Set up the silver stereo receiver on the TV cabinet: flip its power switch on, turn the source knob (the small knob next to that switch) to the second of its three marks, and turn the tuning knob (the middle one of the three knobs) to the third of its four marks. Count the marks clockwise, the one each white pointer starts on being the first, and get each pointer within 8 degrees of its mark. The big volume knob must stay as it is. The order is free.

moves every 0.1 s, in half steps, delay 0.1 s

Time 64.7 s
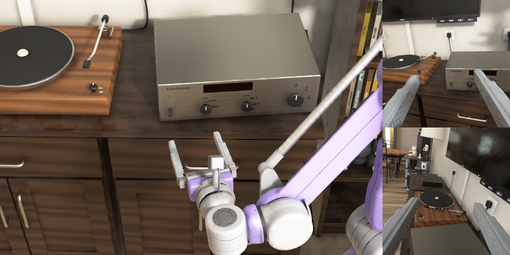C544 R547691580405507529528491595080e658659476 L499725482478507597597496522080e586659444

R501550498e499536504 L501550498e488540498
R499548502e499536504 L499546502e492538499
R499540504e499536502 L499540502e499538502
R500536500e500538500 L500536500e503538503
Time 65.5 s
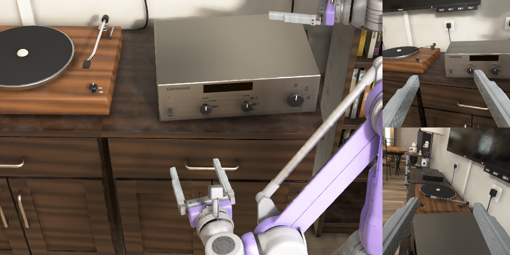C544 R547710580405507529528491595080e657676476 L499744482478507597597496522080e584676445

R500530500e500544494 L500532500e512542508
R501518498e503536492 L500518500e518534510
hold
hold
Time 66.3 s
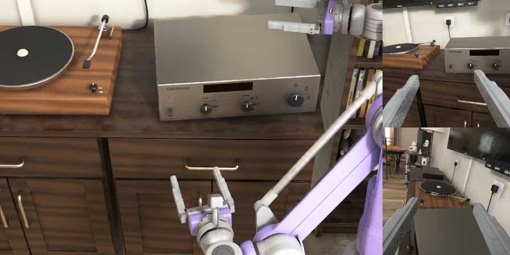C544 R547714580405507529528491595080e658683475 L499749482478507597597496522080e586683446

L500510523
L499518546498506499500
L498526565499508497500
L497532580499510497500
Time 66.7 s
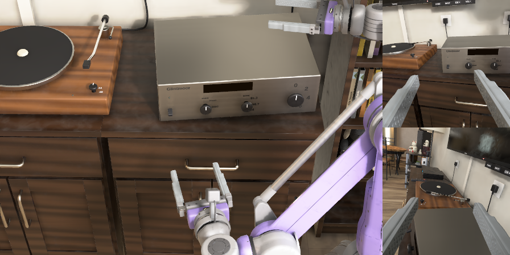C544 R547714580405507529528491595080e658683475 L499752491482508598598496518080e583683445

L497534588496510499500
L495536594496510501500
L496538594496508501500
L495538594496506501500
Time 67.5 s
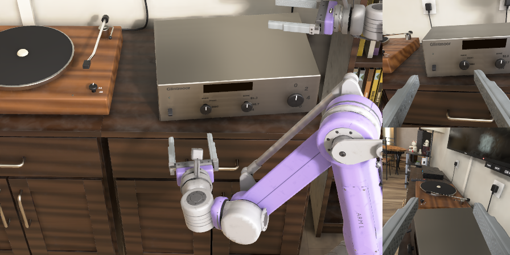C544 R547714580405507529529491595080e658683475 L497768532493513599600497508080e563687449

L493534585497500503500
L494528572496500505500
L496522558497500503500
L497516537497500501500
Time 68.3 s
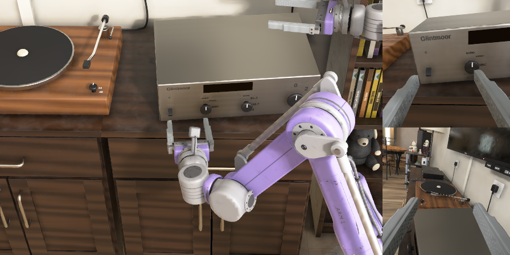C544 R547714580405507529528491595080e658683475 L495776552493516599600500507080e555693457

hold
L494506506497500501460
L487514512494500500460
L477526524490500499460
L468538536485500499460
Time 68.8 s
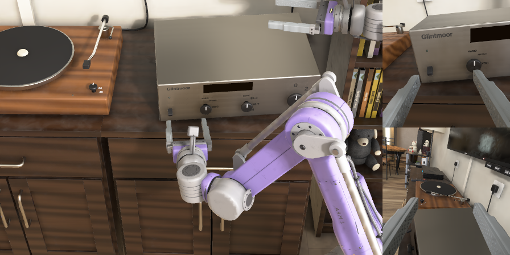C544 R547714580405507529528491595080e658683475 L494777553493518598600500507070e554693458

L463546546483500500460
L464546553481500500460
L472538549484498498500
L483526543490500499500
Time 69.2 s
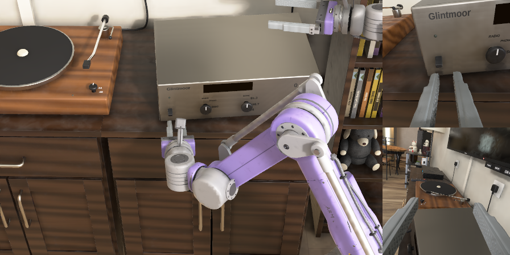C544 R547714580405507529528491595080e658683475 L485787564493531595600500507005e548699465

L489516530496500501500
L495508520
L499492508
L499482502
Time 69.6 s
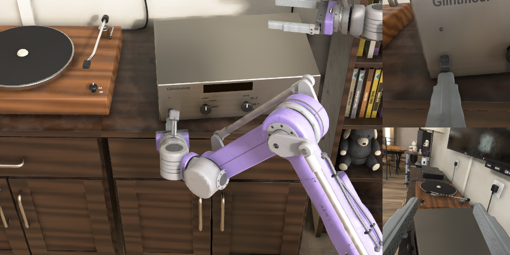C544 R547714580405507529528491595080e658683475 L483790570493534594600500507000e546702467

R501500498 L501480498
L500480500
L499486504
hold
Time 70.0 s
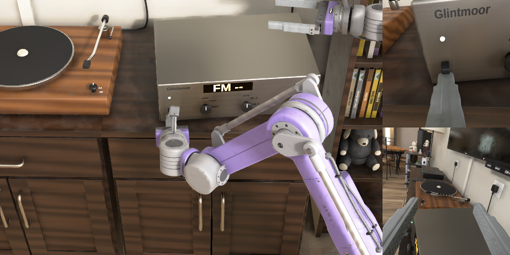C544 R548714580405507529528491595080e658683475 L483786570493534594600500507000e548700465

L500498500
R500500500
L501500498
L501498492501498496500
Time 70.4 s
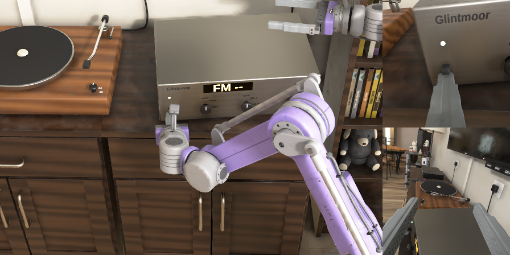C544 R547714580405507529528491595080e658683475 L483786570493534594600500508000e548699465

L502492482503498491540
L511486470508498484540
L521486465512496477540
L530488468514494471540
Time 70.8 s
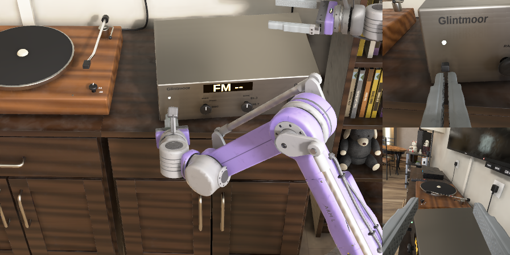C544 R547714580405507529528491595080e658683475 L485784565494530595599491509019e550698463

L540490476515492469528
L547492487515492469500
L550496496515494469500
L550500503515494469500
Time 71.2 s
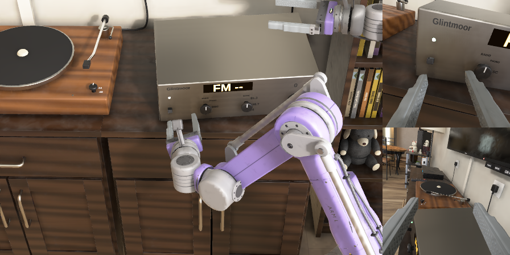C544 R547714580405507529528491595080e658683475 L493782561494522597595470512054e551696462

L549500507515494469500
L544500507514494473500
L540502508512496477500
L528502506510496482500
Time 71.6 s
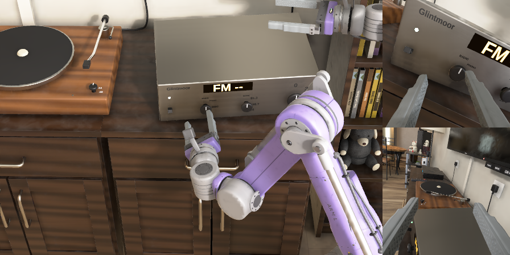C544 R547714580405507529528491595080e658683475 L504782562493510599584446512054e552698465

L516500503506498489500
L508500503
hold
L500500500500500500500
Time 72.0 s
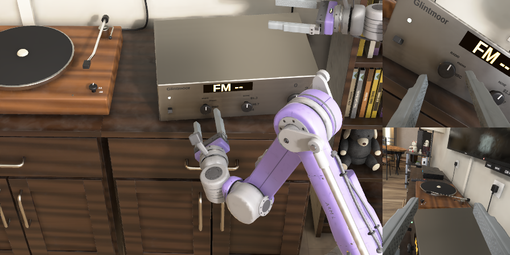C544 R547714580405507529528491595080e658683475 L508782563492507599579440510054e552698466

hold
L500500500
L499502508501500498500
L499502521500500494500
L499502534501500492500
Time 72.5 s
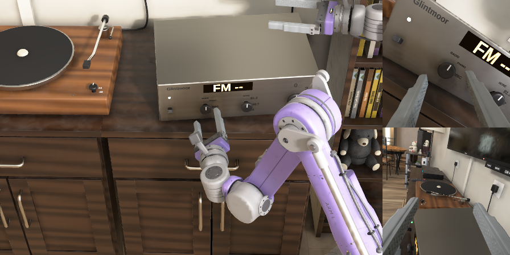C544 R547714580405507529528491595080e658683475 L507782565492507599578438510054e551699467

L499502540501500490500
L497502533501498492500
L499502521500500494460
L499502510499500496460
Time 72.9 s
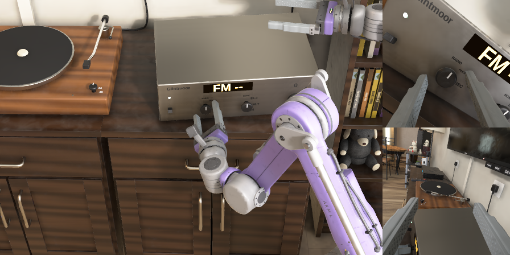C544 R547714580405507529528491595080e658683475 L507783571492507599574434510054e551700469

L498500506500500500460
L499500502500500500460
L500500500500500500463
hold
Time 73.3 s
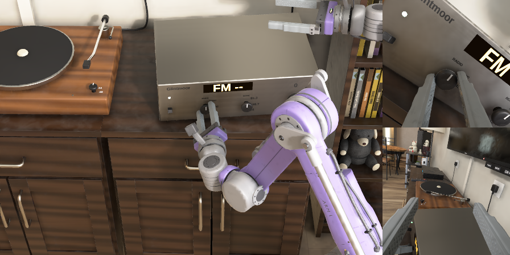C544 R547714580405507529528491595080e658683475 L507783573493507600574433510031e551701470

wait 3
L500500500499500515500
L500500500497502533500
L500500500495504556500
L500500500496506573500
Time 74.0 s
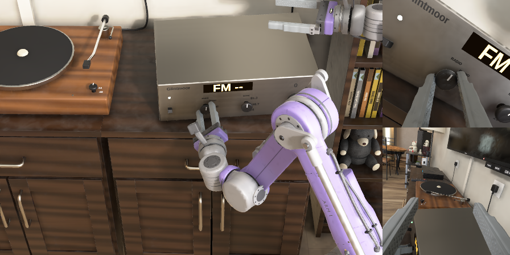C544 R547714580405507529528491595080e658683475 L507783573492507599584447511031e551700470

L500500500495508581500
L500500500495510579500
L500500500498508561500
L500500500497506537500
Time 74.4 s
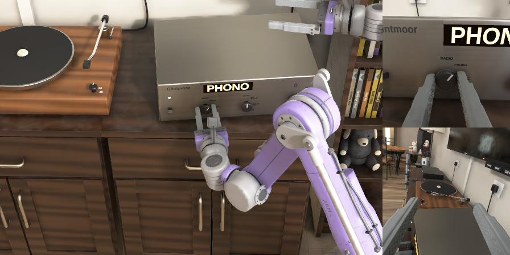C544 R548714580405507529528491595080e658683475 L507783573491507599599496510031e551700470

L500500500498506518500
hold
hold
L501500498501504498523
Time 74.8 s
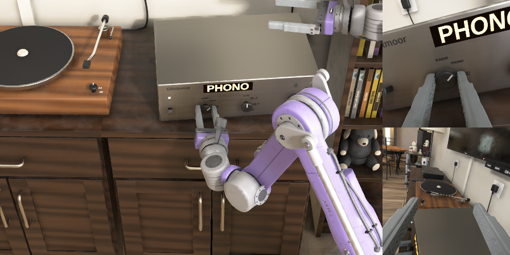C544 R547714580405507529528491595080e658683475 L507783573491507599599515508031e551700470

hold
hold
L500500500
hold
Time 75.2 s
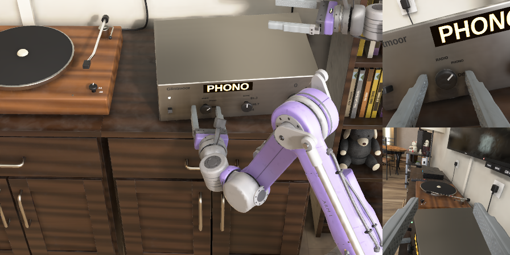C544 R547714580405507529528491595080e658683475 L507783572492507599599514507054e551701470

hold
L501500498
L501500490499500496500
L503500480499500491500
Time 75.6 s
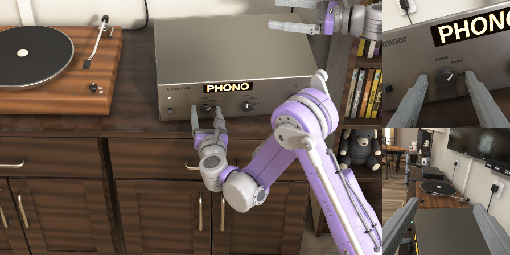C544 R547714580405507529528491595080e658683475 L507783572493507599599513507054e551700470

L511498470500498481500
L519496464502498471500
L530496468504498465500
L538500477503498463500
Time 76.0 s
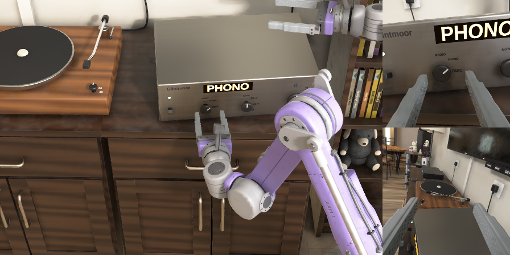C544 R547714580405507529528491595080e658683475 L511782565492507599599493508054e553698467

L543500486502498465500
L545498493502498465500
L546500497502496465500
L546500501502498465500
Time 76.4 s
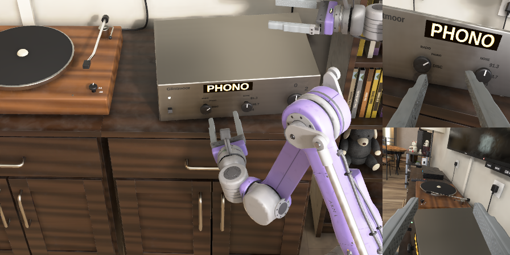C544 R547714580405507529528491595080e658683475 L520782563493507599595469509054e555696466

L545500505502498465500
L544500507502498465500
L544500507503498467500
L538500507502498471500
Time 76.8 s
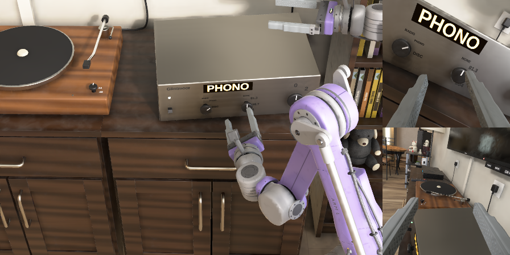C544 R547714580405507529528491595080e658683475 L531782564492507599581442510054e559695467

L526500505501498479500
L516500502500500487500
L508500501500500494500
hold
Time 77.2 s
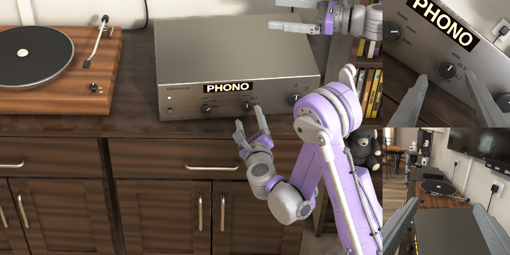C544 R547714580405507529528491595080e658683475 L535782565492507599574433510054e560695467

hold
hold
L499502510501500496500
L499502521500500494500
L499502534501500492500
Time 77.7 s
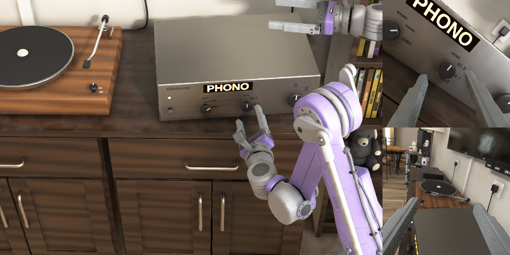C544 R547714580405507529528491595080e658683475 L535782566492507599573432510054e560695468

L499504540502500488500
L499504534500500489500
L499502521500500494460
L499500510501498496460
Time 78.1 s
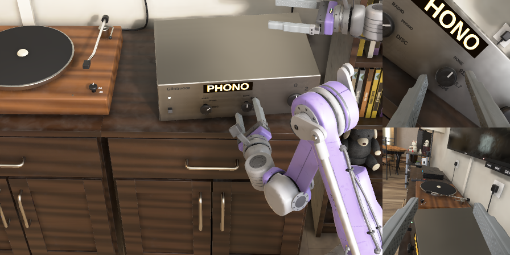C544 R547714580405507529528491595080e658683475 L535783574493507599567427510054e560697471

L500500506500500500460
L501500504500500500460
L500500500500500500467
hold
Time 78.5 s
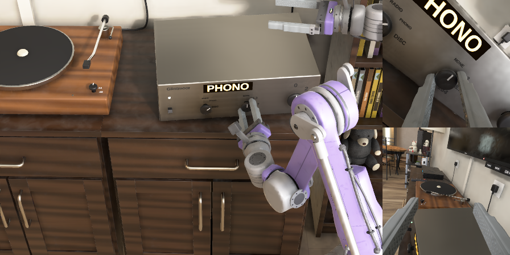C544 R547714580405507529528491595080e658683475 L534783575493507599566426510031e560697472

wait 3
L500500500498500516500
L500500500497502537500
L500500500496506564500
L500500500493508585500
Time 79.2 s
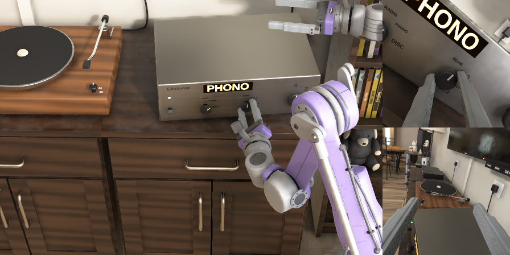C544 R548714580405507529528491595080e658683475 L534783575492507599580441511031e560697471

L500500500495508594500
L500500500496510596500
L500500500496512596500
L502500501494512595500
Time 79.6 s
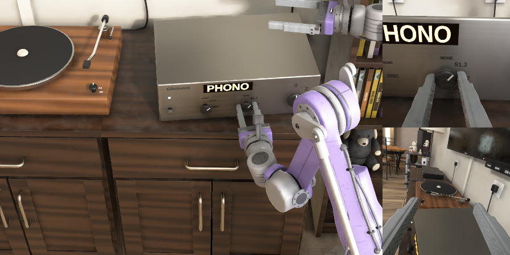C544 R547714580405507529528491595080e658683475 L534783575490507599599507509031e560697472

L502500501491512597500
L502500501491510592500
L501500498494508570500
L503500499495508543500
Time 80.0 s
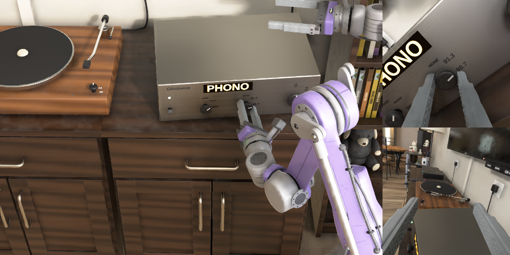C544 R547714580405507529528491595080e658683475 L534783575491507599576564503031e560697472

L503500499496506522500
hold
hold
L501500498496502499523
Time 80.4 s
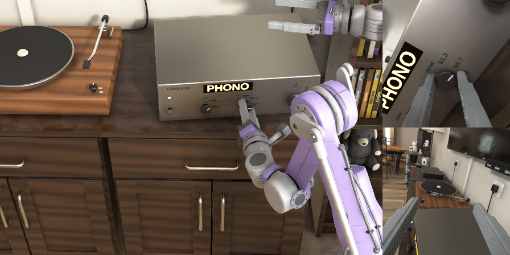C544 R547714580405507529528491595080e658683475 L534783575491506599561579501031e560698472

hold
hold
L500500500
L500500500501502498500
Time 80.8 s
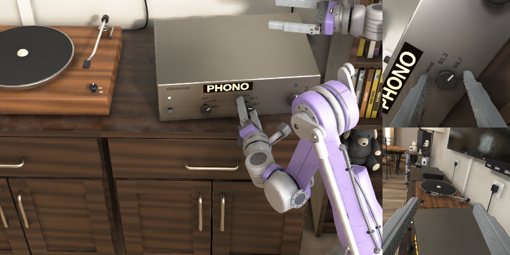C544 R547714580405507529528491595080e658683475 L534783575492507599562579499054e560697471

L501500492500500494500
L503500480500500489500
L503498467501498479500
L503496456502498469526
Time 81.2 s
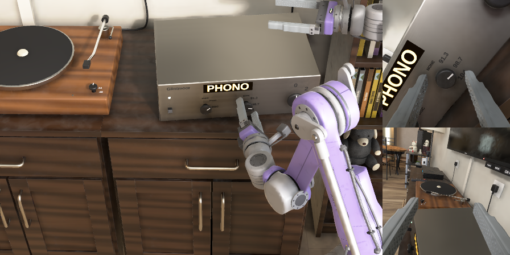C544 R547714580405507529528491595080e658683475 L535783572493507599567575499054e560696470

L502496452502498465500
L503494450503498463500
L503494450503496463500
L504494453503498463500
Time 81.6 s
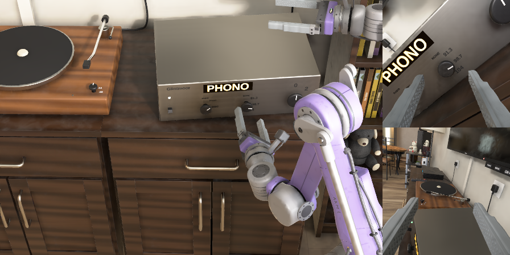C544 R547714580405507529528491595080e658683475 L535782562493507599582557502071e560694466

L503494455503498467500
L502494458502498471500
L502496471502498477500
L502498484501498485500
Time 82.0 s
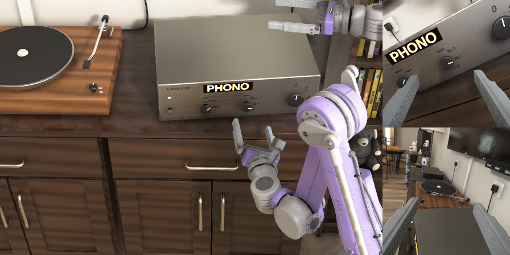C544 R547714580405507529528491595080e658683475 L536780551493507599595532505080e561692462

L500498494500500494500
hold
L500500500
hold
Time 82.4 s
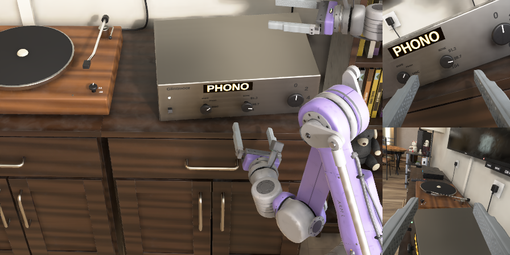C544 R547714580405507529528491595080e658683475 L536780550493507599596527505080e561692461

hold
hold
hold
hold
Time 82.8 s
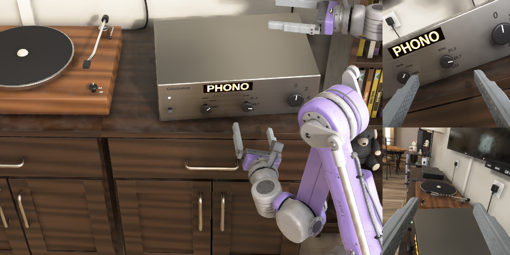C544 R547714580405507529528491595080e658683475 L536780550493507599596528505080e561692461

hold
hold
hold
hold
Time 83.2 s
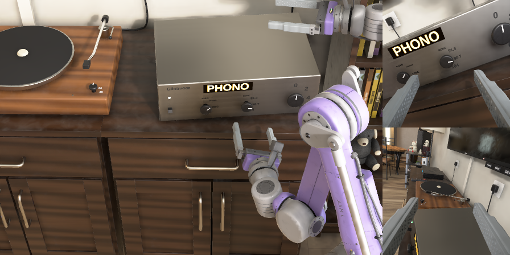C544 R547714580405507529528491595080e658683475 L536780550493507599596528505080e561692461

done
